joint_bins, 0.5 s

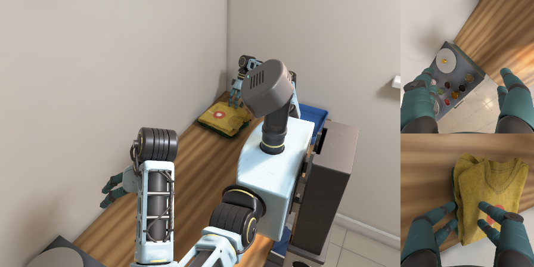R joints 69 81 -75 47 115 -93 -116, 391 -607 81, 9 41 -91, 14 90 42, 39, tips 18 -28 131, 19 27 130, -19 27 130, -19 -27 131. L joints 169 82 -106 128 119 -115 85, 298 310 401, 42 3 -91, -75 -56 -37, 112, tips 19 66 131, 19 -66 131, -19 -66 131, -19 67 131. Torso joints 627. Base. Camera -82 653 987, 37 -68 -63, -89 -45 -4

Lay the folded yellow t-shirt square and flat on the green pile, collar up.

124 126 127 126 131 132 126 86 128 128 129 128 131 129 128 131 129 128 125 129 128 128 128 128 128 128 128 255 128 128 128 128 128 128 128 128 128 128 128 128 128 128 128 128
